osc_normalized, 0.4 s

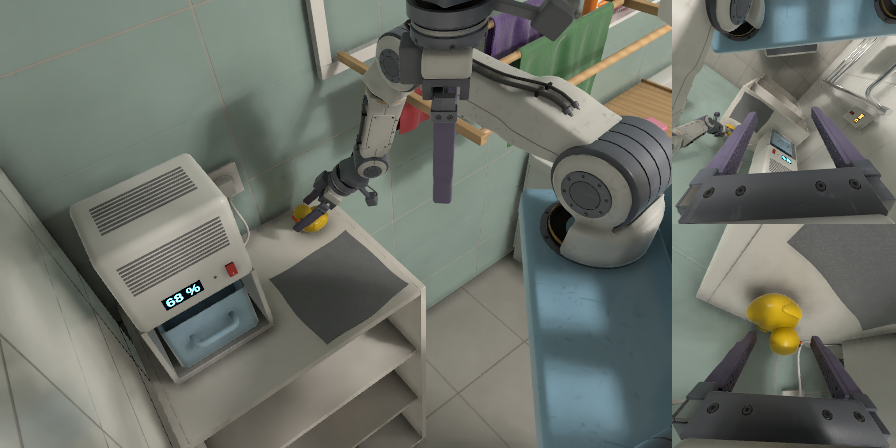R 799 -483 916, 71 -3 -71, 3 100 -1, 80. L 473 -94 1393, 0 0 -100, 0 100 0, 80. Camera 464 331 1737, 22 -67 -71, -98 -18 -12

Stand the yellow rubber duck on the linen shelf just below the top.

[-0.002, -0.002, -0.002, 0.000, 0.000, 0.000, -0.87, 0.000, 0.000, 0.000, 0.000, 0.000, 0.000, -1.00]
